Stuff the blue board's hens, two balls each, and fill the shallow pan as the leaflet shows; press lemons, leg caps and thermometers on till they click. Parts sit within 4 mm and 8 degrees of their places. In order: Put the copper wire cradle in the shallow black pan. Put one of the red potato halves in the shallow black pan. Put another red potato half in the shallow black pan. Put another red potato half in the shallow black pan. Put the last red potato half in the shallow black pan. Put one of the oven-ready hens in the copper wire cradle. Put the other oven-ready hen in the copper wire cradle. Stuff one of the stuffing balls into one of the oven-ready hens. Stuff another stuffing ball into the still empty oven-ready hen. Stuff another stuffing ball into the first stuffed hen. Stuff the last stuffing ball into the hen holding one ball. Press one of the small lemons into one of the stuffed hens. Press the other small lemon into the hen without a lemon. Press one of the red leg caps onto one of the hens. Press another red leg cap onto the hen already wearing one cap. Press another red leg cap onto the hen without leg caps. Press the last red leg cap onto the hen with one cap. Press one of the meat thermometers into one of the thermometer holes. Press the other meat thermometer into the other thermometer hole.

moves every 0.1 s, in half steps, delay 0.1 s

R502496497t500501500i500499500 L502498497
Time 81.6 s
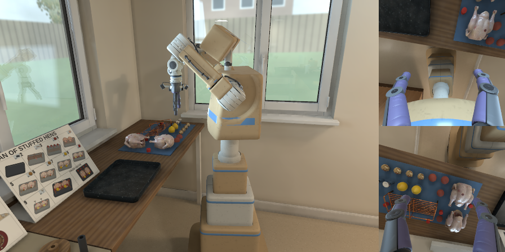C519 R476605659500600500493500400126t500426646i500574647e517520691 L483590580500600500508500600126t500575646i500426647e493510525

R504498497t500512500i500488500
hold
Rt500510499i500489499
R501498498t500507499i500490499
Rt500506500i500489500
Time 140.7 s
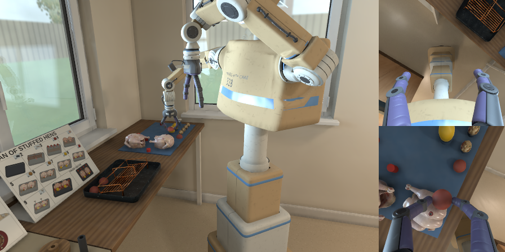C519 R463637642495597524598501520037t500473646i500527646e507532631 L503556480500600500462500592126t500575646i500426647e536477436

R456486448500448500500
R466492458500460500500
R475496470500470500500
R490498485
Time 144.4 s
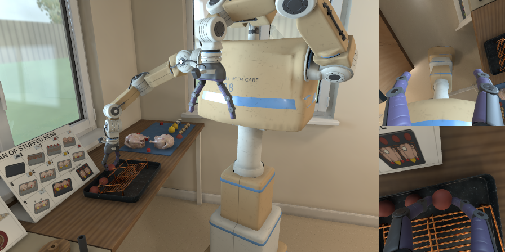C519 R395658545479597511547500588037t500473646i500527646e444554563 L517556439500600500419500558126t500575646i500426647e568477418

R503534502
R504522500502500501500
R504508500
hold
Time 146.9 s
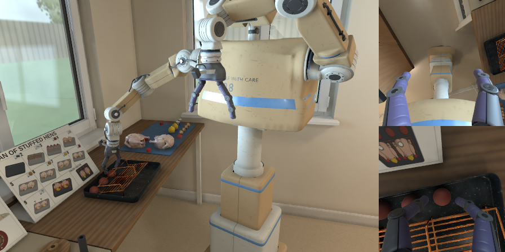C519 R395654545478597512547500588048t500467646i500532646e444551564 L517556439500600500419500558126t500575646i500426647e568477418

R505432537503516504500t500498500
R505446565506526506500t500495500i500508501
R506468588508534507500t500497500
R505482601509540509500i500504500
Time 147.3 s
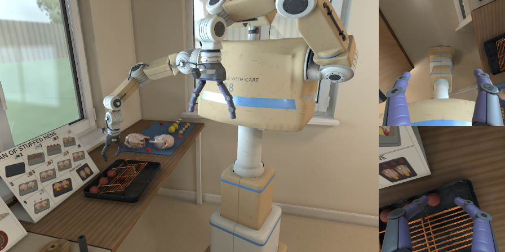C519 R395644555477596518559499581054t500464646i500535646e442540568 L517556439500600500419500558126t500575646i500426647e568477418

R506484609510542510500i500502500
R506484604512540511500t500499500
R505484594510538510500
R506486575508530507500
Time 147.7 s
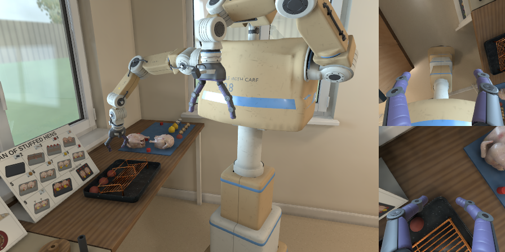C519 R396641580478592533583500556058t500463646i500537646e441532570 L517556439500600500419500558126t500575646i500426647e568477418

R506488556507522504500
R506492535504514505500
hold
R503494502502500501500
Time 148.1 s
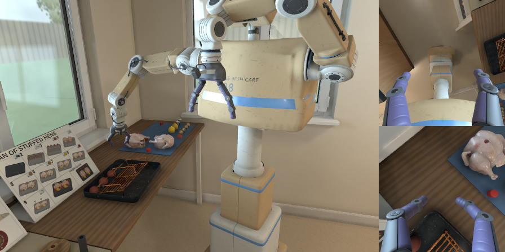C519 R396640588479590538589501546058t500462646i500537646e441531570 L517556439500600500419500558126t500575646i500426647e568477418

hold
hold
B501500498
B502499490
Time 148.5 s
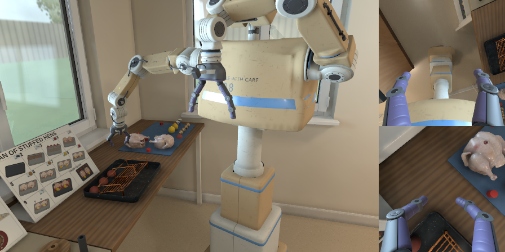C519 R396640589479590539589500546058t500462646i500537646e442531570 L517556439500600500419500559126t500575646i500426647e568477418

B504498477
B506497465
B507495455
B509494446
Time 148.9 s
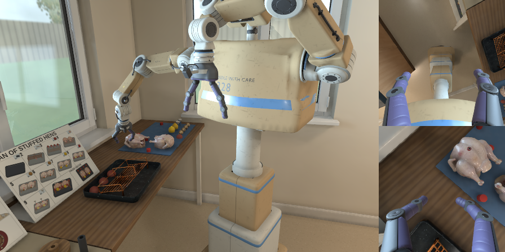C519 R404640604483590541593500537058t500462646i500537646e447532581 L509556443500600500425500566126t500575646i500426647e558477417

B510494437
B511493430
B512492427
B513492424
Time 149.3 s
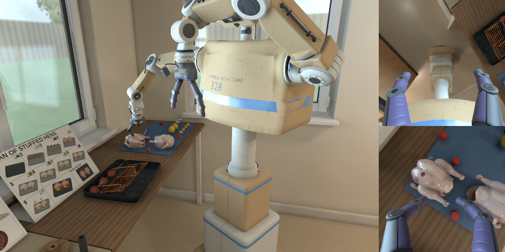C519 R425640632492590543598500517058t500462646i500537646e462531601 L494556453500600500440500580126t500575646i500426647e537477418

R504496500 B513492424
B512492426
B511493430
B510493436
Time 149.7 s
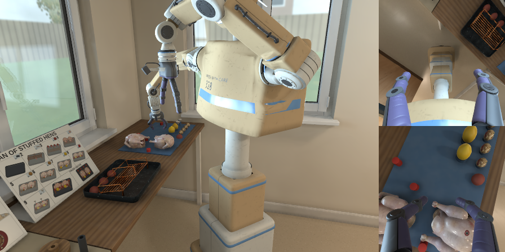C519 R453640657502590544600500495058t500462646i500537646e483531618 L481556467500600500460500592126t500575646i500426647e514477423

B509494443
B508495452
B507496463
B505498474
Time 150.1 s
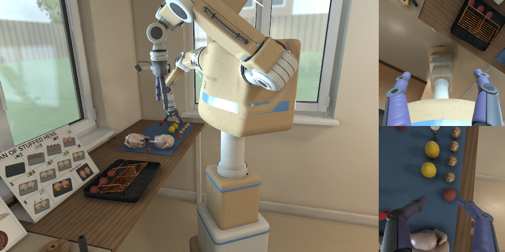C519 R475640670509590543598500480058t500462646i500537646e499531628 L474556478500600500474500597126t500575646i500426647e500477430

B502499487
hold
hold
hold
